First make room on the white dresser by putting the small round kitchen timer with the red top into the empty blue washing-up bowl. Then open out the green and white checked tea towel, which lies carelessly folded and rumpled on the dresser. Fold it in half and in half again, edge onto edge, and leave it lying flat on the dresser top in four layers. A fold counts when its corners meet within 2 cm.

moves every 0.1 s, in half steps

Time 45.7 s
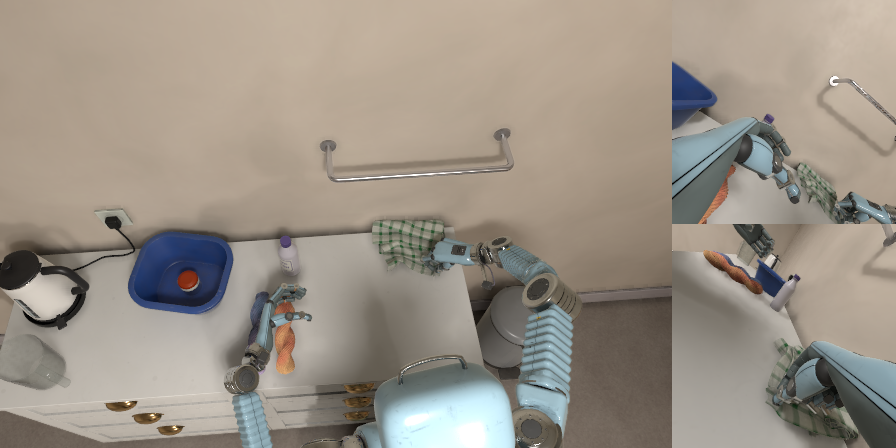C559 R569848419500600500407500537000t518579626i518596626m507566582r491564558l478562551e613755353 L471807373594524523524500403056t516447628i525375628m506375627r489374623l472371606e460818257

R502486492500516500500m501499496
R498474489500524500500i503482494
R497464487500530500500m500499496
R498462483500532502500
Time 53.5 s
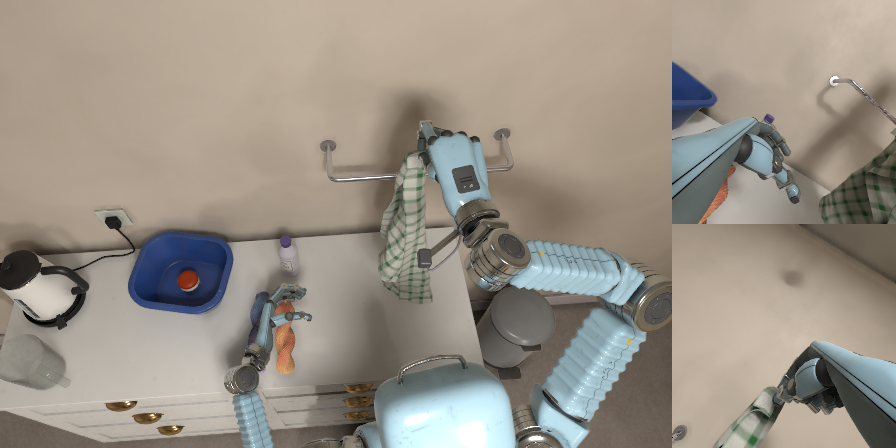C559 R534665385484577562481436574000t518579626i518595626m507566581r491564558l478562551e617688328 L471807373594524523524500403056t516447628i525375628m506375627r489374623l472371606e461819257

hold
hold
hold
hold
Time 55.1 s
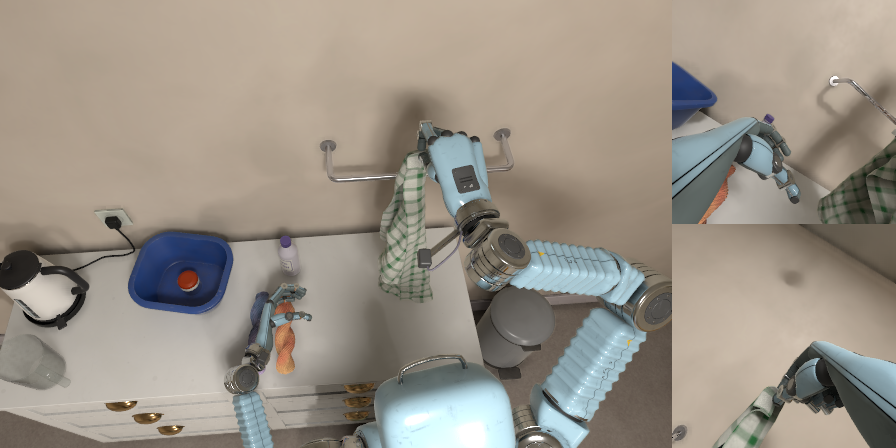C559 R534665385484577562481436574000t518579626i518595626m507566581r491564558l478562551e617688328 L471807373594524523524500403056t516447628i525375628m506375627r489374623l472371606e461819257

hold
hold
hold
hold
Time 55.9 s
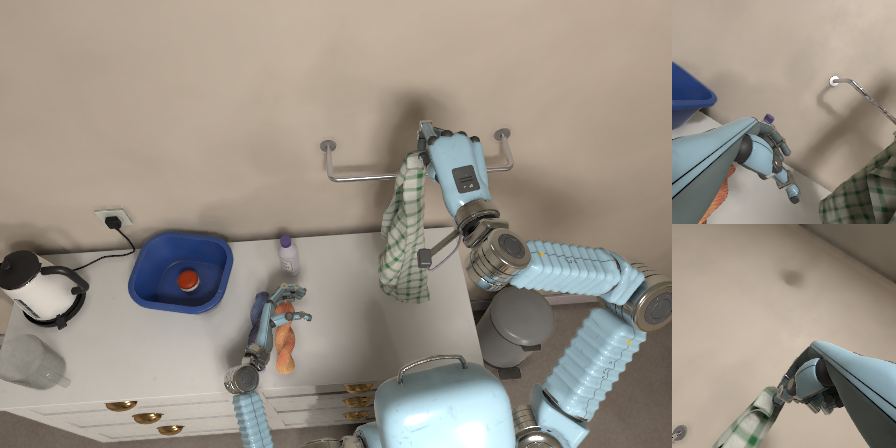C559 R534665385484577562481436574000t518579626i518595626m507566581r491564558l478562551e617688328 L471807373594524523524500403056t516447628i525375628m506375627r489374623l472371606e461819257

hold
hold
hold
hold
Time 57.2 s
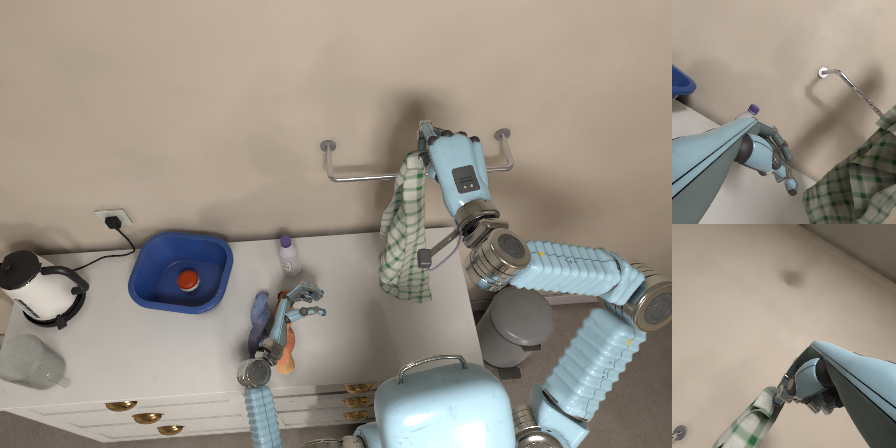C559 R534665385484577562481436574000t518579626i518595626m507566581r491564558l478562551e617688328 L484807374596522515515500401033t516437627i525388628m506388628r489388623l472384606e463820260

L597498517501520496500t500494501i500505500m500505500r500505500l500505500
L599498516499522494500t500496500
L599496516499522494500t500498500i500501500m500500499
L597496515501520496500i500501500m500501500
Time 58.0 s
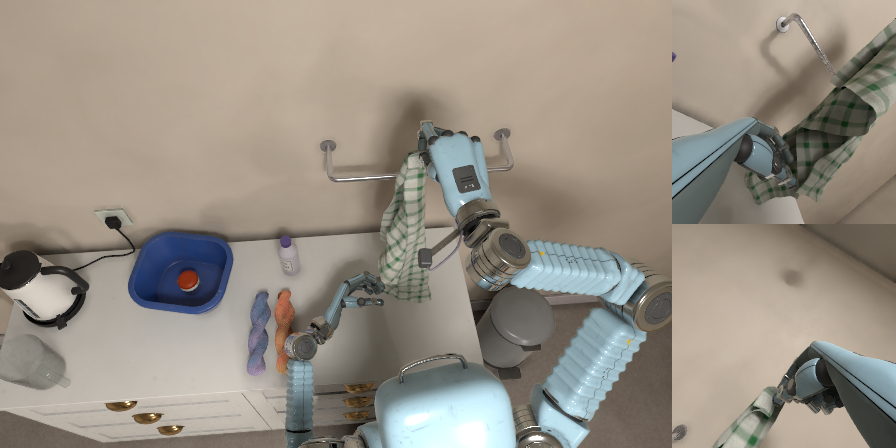C559 R534665385484577562481436575000t518579626i518595626m507566581r491564558l478562551e617688328 L521806379598515490490500400022t516430629i525392628m506392627r489391623l472388606e471823274

L546504498500502500500
L546504496
L546504496e509502498
L541504491e495500495
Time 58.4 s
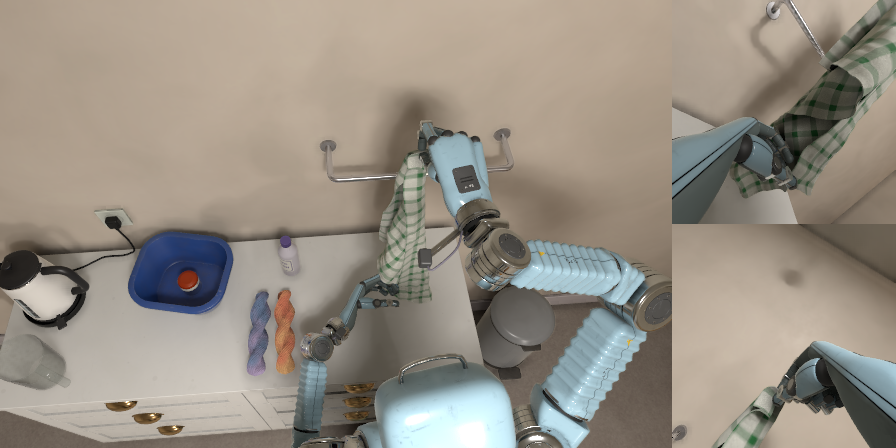C559 R534665385484577562481436575000t518579626i518595626m507566581r491564558l478562551e617688328 L532807378598515489489500401022t516430629i525392628m506392628r489391623l472388606e473823274

L536504487e500500492
L529502488e504500491
L523500489e500500492
L512500492e497500495
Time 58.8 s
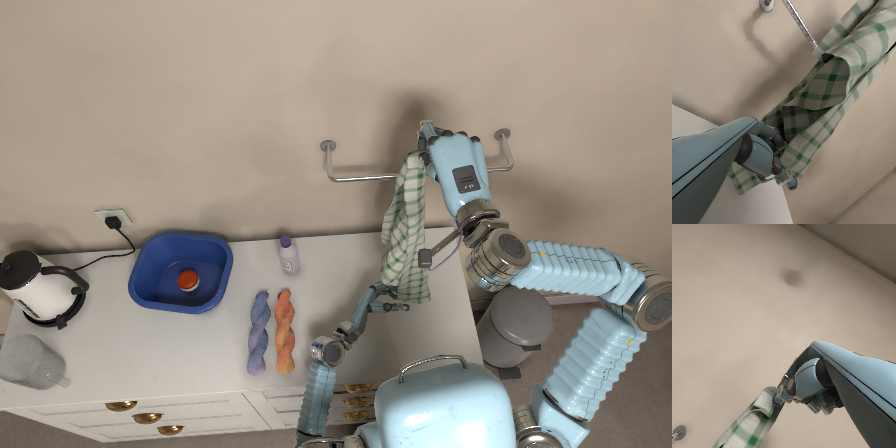C559 R534665385484577562481436574000t518579626i518595626m507566581r491564558l478562551e617687328 L538808375598515490489500401022t516430629i525392628m506392628r489391623l472388606e473823272

L503500497e498500498
Le498500500
hold
hold
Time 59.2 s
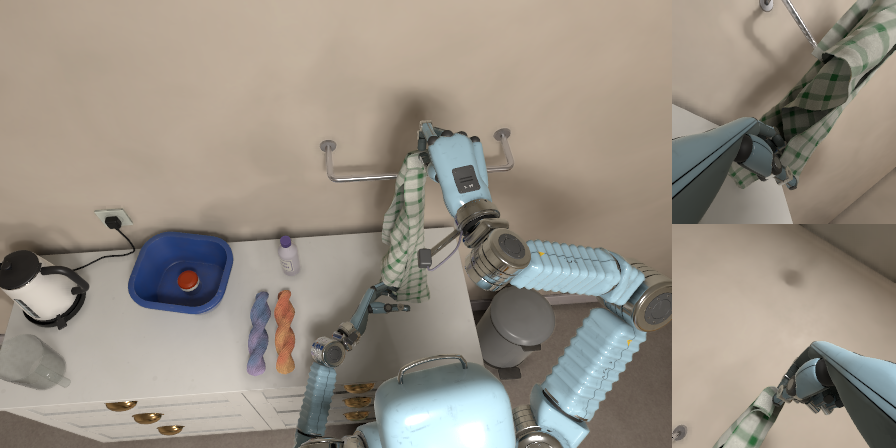C559 R534665385484577562481436575000t518579626i518595626m507566581r491564558l478562551e617688328 L538808375598515489489500401022t516430629i525392628m506392628r489391623l472388606e472823272

hold
hold
hold
L500500500
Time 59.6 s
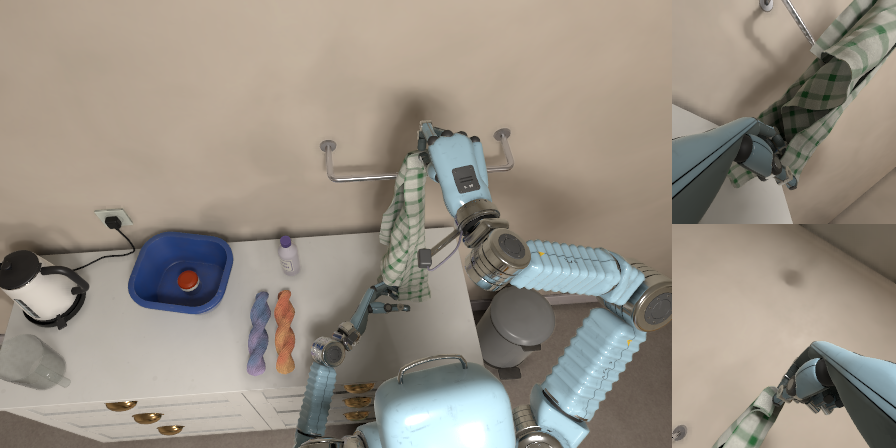C559 R534665385484577562481436574000t518579626i518595626m507566581r491564558l478562551e617688328 L538808375598515489489500401022t516430629i525392628m506392628r489391623l472388606e472823272

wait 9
Lt500494499i500503500m500502500r500503500l500502500
Lt500486496i500505500m500505500r500505500l500505500
Li500505500m500505500r500505500
Lt500491497i500505500m500505500r500505500l500505500
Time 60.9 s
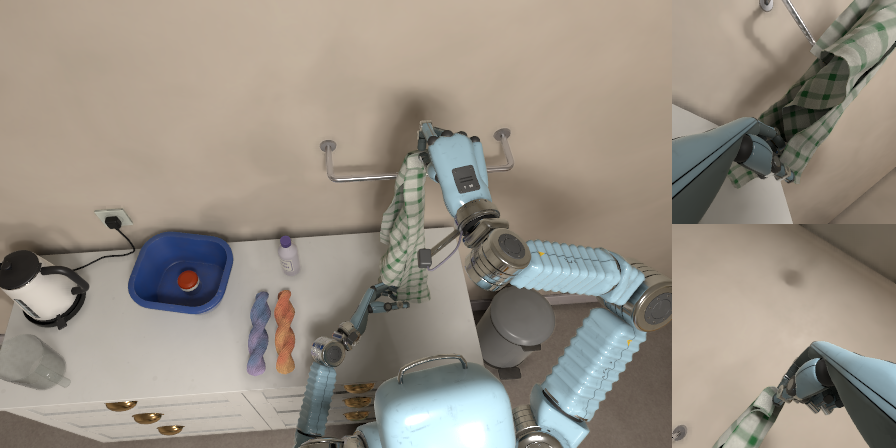C559 R534665385484577562481436574000t518579626i518595626m507566581r491564558l478562551e617688328 L538808375598515489489500401007t516419626i525396628m506396627r489395623l472392606e472823272

Li500505500m500505500r500505500l500505500
Lt500499500i500505500m500505500r500505499l500505500
Lt500504502i500505500m500505500r500506499l500505500
Li500505500m500505500r500505500l500505500
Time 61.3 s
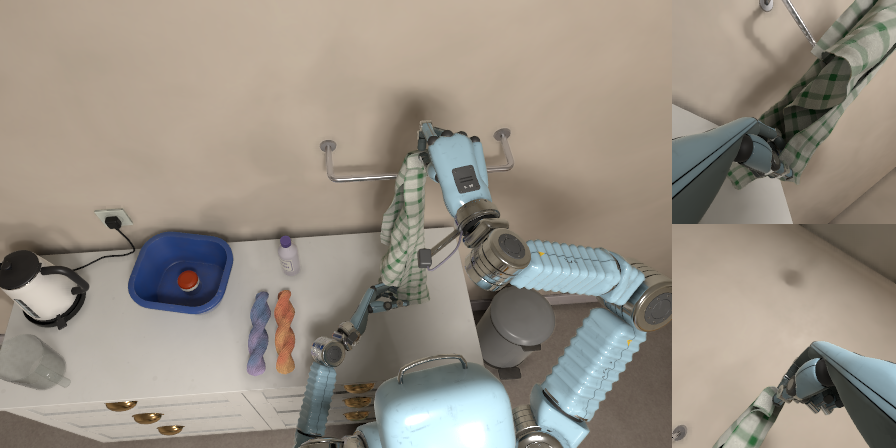C559 R534665385484577562481436574000t518579626i518595626m507566581r491564558l478562551e617688328 L538808375598515489489500401000t516417625i525402628m506402628r489401622l472398606e472823272

Li500505500m500505500r500505500l500505500
Li500505500m500505500r500505500l500505500
Li500506500m500505500r500505500l500505500
Lt500498499i500502499m500500499l500504500
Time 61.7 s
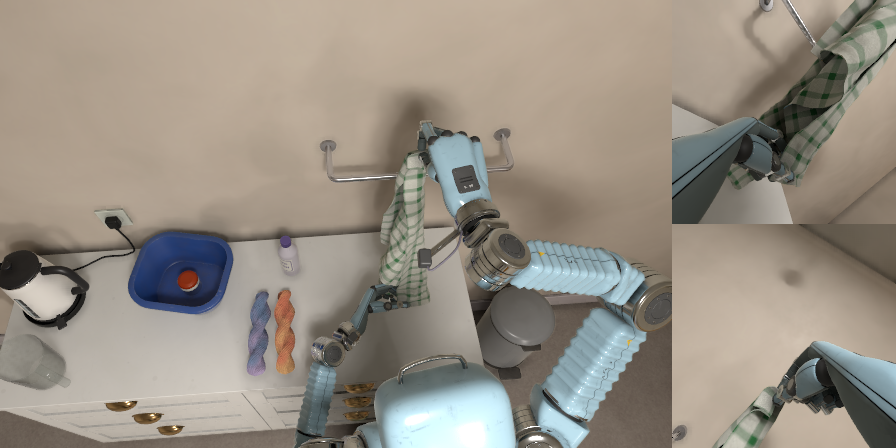C559 R534665385484577562481436574000t518579626i518595626m507566581r491564558l478562551e617688328 L538808375598515489489500401000t516421627i525407628m506406628r489407622l472404606e472823272

Lt500491497i499504498m500502499
Lt501484494i498508496m500504498
Lt502481492i497511495m500507497
Lt502481492i497512496m499508497
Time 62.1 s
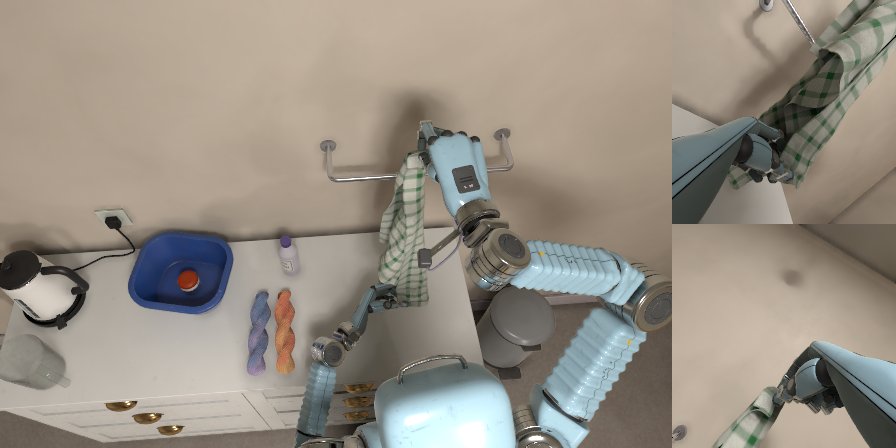C559 R534665385484577562481436574000t518579626i518595626m507566581r491564558l478562551e617688328 L538808375598515489489500401000t516418626i525409627m507406627r489410622l472407607e472823272

hold
hold
Lt502482491i496511496m500510497
hold
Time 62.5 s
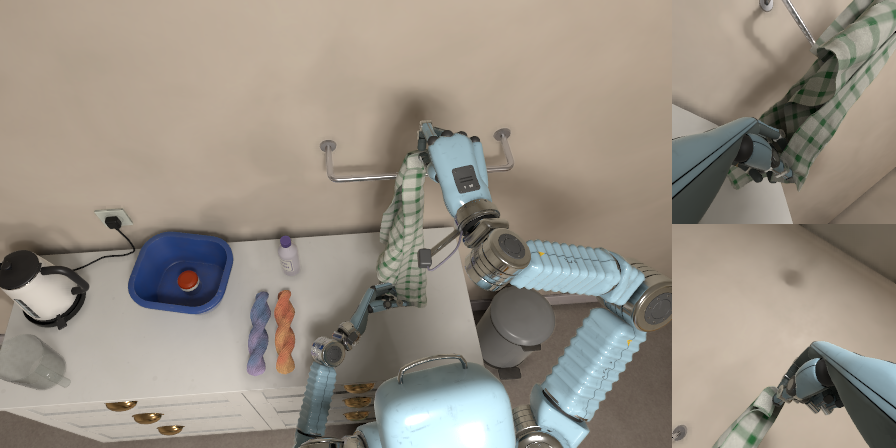C559 R534665385484577562481436574000t518579626i518595626m507566581r491564558l478562551e617688328 L538808375598515489489500401000t516417625i526409627m506406627r489410622l472407607e472823272

hold
Lt502482492m499510498
hold
hold
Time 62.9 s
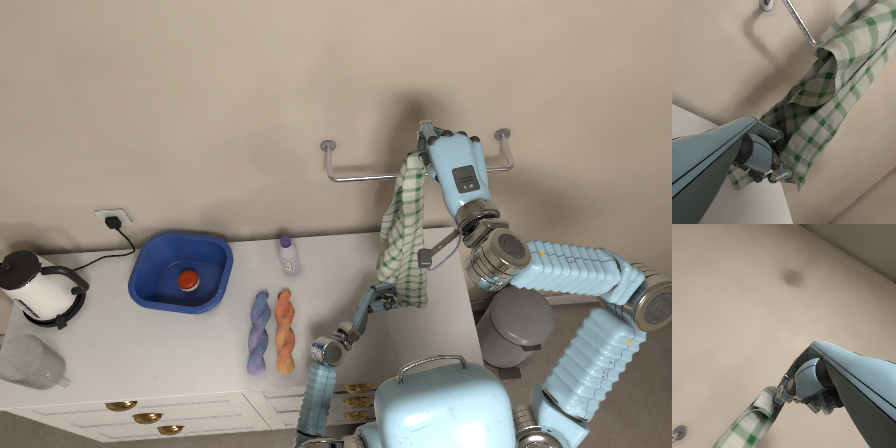C559 R534665385484577562481436574000t518579626i518595626m507566581r491564558l478562551e617688328 L538808375598515489489500401000t516417625i525409627m507407628r489410622l472407607e472823272

hold
hold
Lt502482492
hold
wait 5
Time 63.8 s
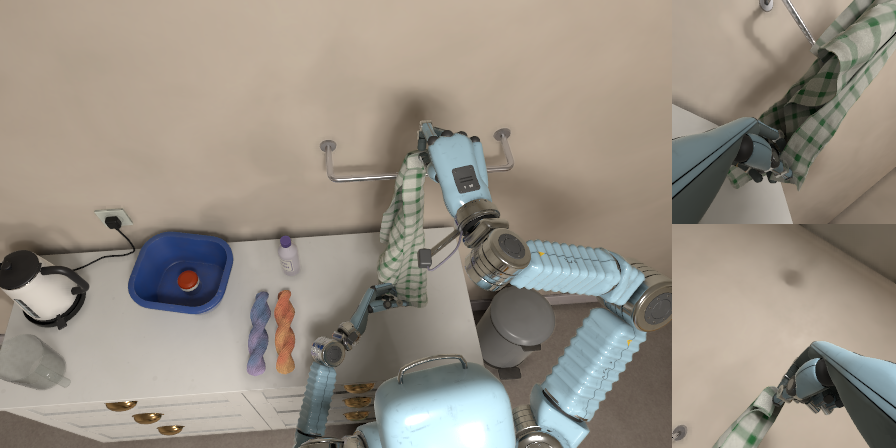C559 R534665385484577562481436574000t518579626i518595626m507566581r491564558l478562551e617688328 L538808375598515489489500401000t516417625i525409627m506407628r489410622l472407607e472823272

R512502501 L492494500502498502500
R528508504498498500500 L479484504503498507500
R551516509494498501500 L462472506505500513500
R573524514492496500500 L446460511510500521500
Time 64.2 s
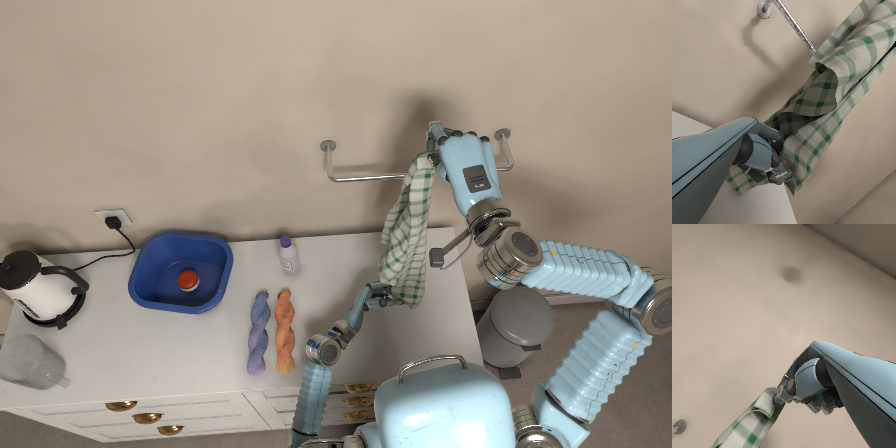C559 R538666386484577561481437575000t518579626i518595626m507566581r491564558l478562551e623690327 L535806376598519490490501401000t516417625i525409627m506407628r489410622l472407607e469822274

R586530517490496500500 L434450512513500525500
R597532517490496500500e575542457 L428446513512500527500
R599532518490494500500e571540448 L428444513512500527500
R597532517488494499500 L428444513512500527500
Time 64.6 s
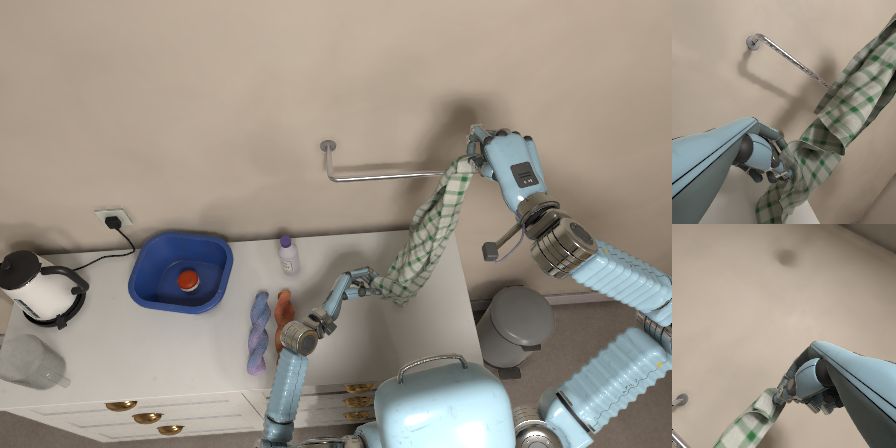C559 R560674390482582554478443579000t518579626i518595626m507566581r491564558l478562551e639700318 L518795379591540493489509401000t516417625i525409627m506407628r489410622l472407607e454816281

R597532517488496499500 L428442513514500528500
R596536519488496499500 L430442513514498528500
R592544518488496499500 L435438515514498528500
R588550519488496499500 L441432516514500528500
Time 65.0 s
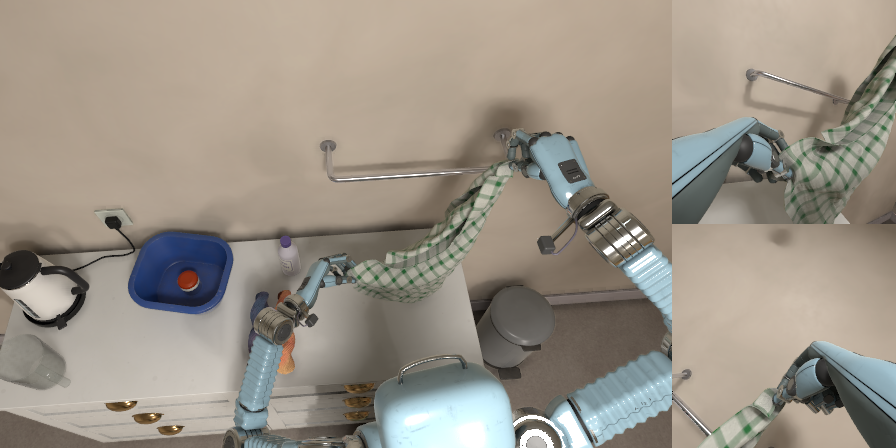C559 R581683394480587546475450583000t518579626i518595626m507566581r491564558l478562551e649708307 L502782382580559499487517402000t516417625i525410628m506406628r489410622l472407607e441806287

R580554519488496499500 L447432517514500530500
R572556518490496500500 L456432515514500530500
R562560516490496500500 L464434515514498530500
R556564516490496500500 L470434514516498532500e471444539
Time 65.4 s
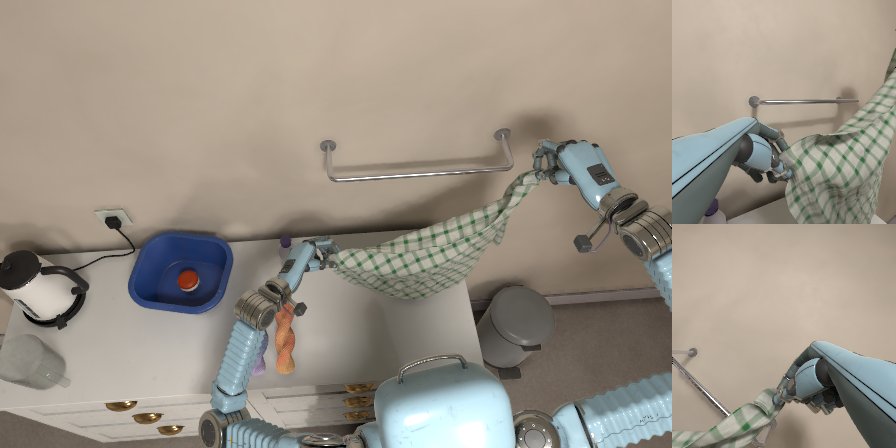C559 R595694397479590539472456585000t518579626i518595626m507566581r491564558l478562551e654713298 L492770386567574506483523404000t516417625i525409628m507406629r489410622l472407607e431793296

R550568517488496499500 L477434513516500532500
R548572517488496499500 L481430514516500532500
R544576516490496500500 L484428515516498532500
R544578516490496498500 L486428515515498532500
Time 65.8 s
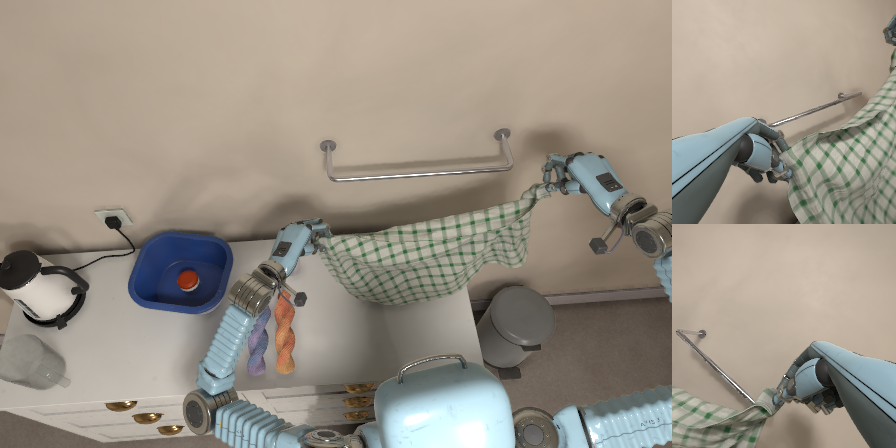C559 R607712401478593529468464588000t518579626i518595626m507566581r491564558l478562551e656716292 L486754390544588517477529407000t516417625i525409628m507406629r489410622l472407607e425778304

R544578516490496498500 L486426515515500532500
R542576515490496500500 L486428515516500532500
R538572514490496500500 L487434513516498530500
R534562514490496500500 L489442512515498526500
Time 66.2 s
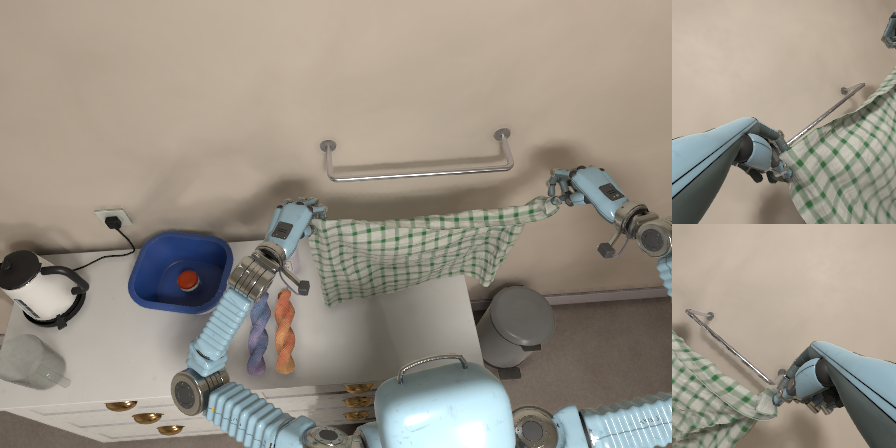C559 R616728404477595522465471589000t518579626i518595626m507566581r491564558l478562551e657717291 L482739394522594527470533411000t516416625i525409628m507406629r489410622l472407607e423763311

R525546509 L492456508510500519500
R515528505496500499500 L495472505506500511500
R508512502 L496488501
Lt502482492
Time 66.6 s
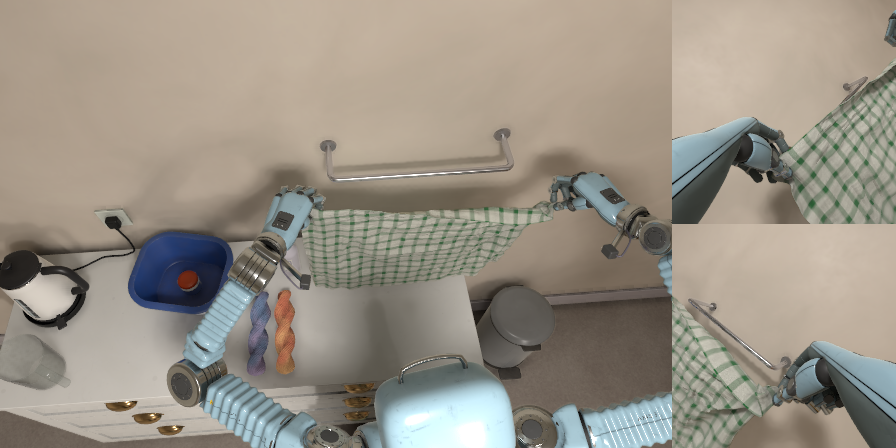C559 R620736405477596518464474590000t518579626i518595626m507566581r491564558l478562551e657718292 L480732396512594532467534412000t516416625i525409628m507406629r489410622l472407607e423756313

hold
hold
hold
hold
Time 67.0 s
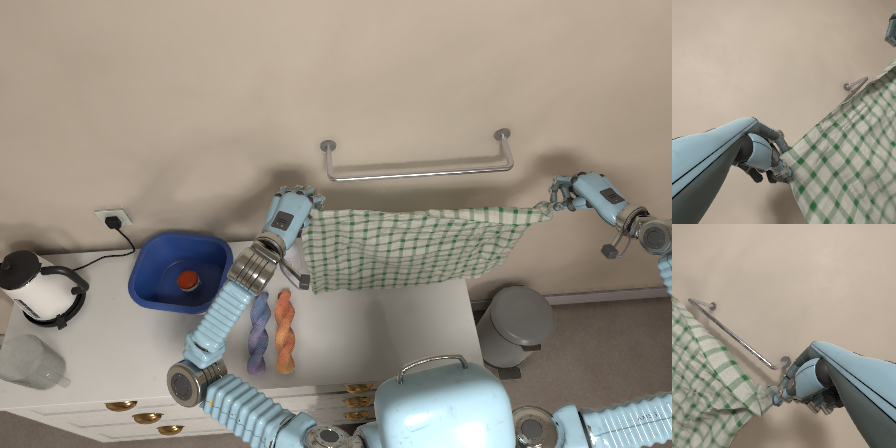C559 R620736405477596518464475590000t518579626i518595626m507566581r491564558l478562551e657718292 L480732396513594532467534412000t516416625i525409628m507406629r489410622l472407607e423757313

hold
hold
hold
hold
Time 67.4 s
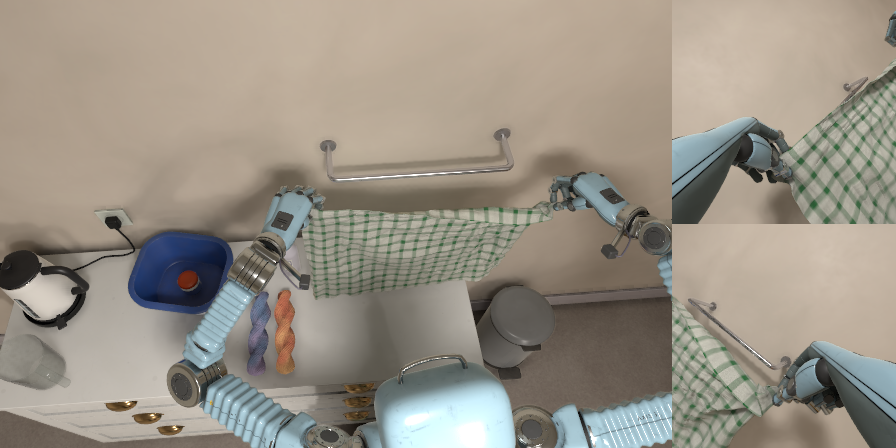C559 R620736405477596518464475590000t518579626i518595626m507566581r491564558l478562551e657718292 L480732396513594532467534412000t516416625i525409628m507406629r489410622l472407607e423757313

hold
hold
hold
hold
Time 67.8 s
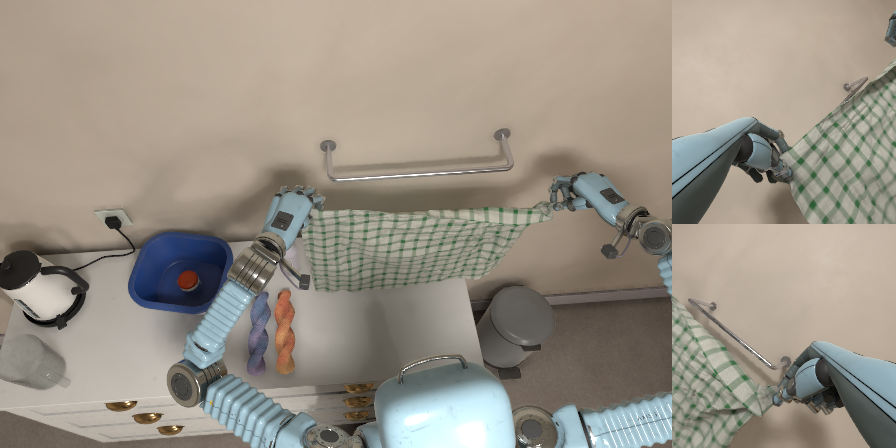C559 R620736405477596518464475590000t518579626i518595626m507566581r491564558l478562551e657718292 L480732396513594532467534412000t516416625i525409628m507406629r489410622l472407607e423757313

hold
hold
hold
hold
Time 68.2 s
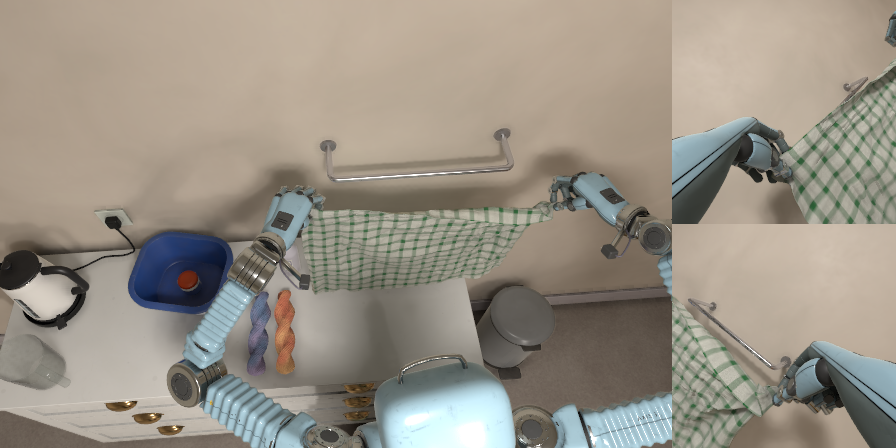C559 R620736405477596518464475590000t518579626i518595626m507566581r491564558l478562551e657718292 L480732396513594532467534412000t516416625i525409628m507406629r489410622l472407607e423757313

hold
hold
hold
hold
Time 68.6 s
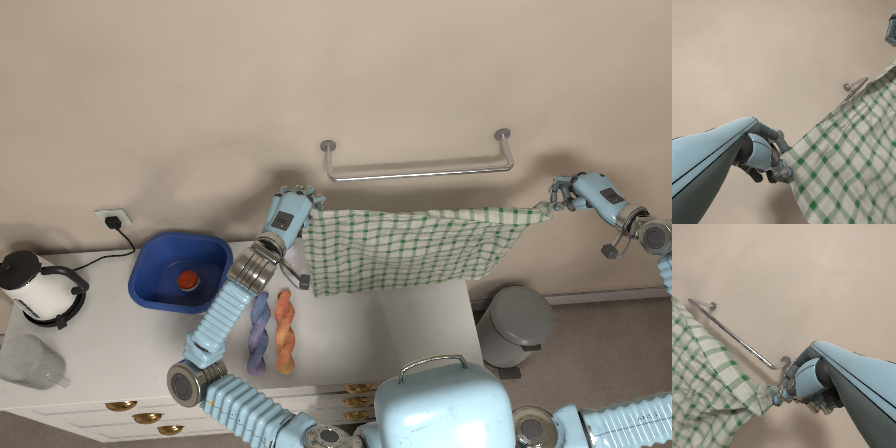C559 R620736405477596518464475590000t518579626i518595626m507566581r491564558l478562551e657718292 L480732396513594532467534412000t516416625i525409628m507406629r489410622l472407607e423757313

hold
hold
hold
hold
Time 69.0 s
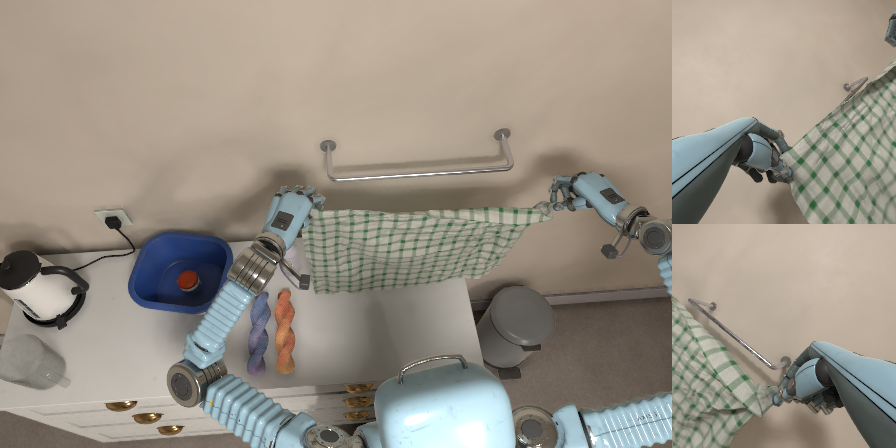C559 R620736405477596518464475590000t518579626i518595626m507566581r491564558l478562551e657718292 L480732396513594532467534412000t516416625i525409628m507406629r489410622l472407607e423757313

hold
hold
hold
hold
